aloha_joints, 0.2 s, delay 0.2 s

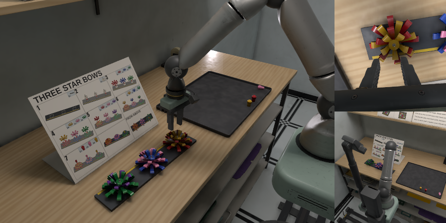R joints -5 33 21 107 -16 44 44, 502 187 886, 0 0 -100, 14 99 0, 36. Torso joints 494. Camera 50 863 1455, 49 -68 -53, -81 -59 0
[-0.095, 0.571, 0.369, 1.861, -0.285, 0.761, 0.759, 0.33, 0.494]

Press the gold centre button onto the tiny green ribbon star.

[0.091, 0.449, 0.374, 2.032, -0.245, 0.703, 0.571, 0.33, 0.494]
